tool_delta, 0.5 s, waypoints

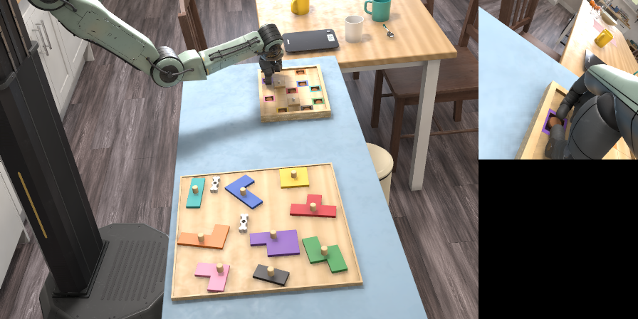R 14 1028 1761, 1 100 2, 6 -2 100, 3, tips 22 39 128, 24 70 131, 8 52 85, -13 49 76. Base. Camera 1848, -5 61 79, 100 9 0

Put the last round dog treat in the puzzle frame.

R500500500500500500506t500495500i499507500m500500502r500500502
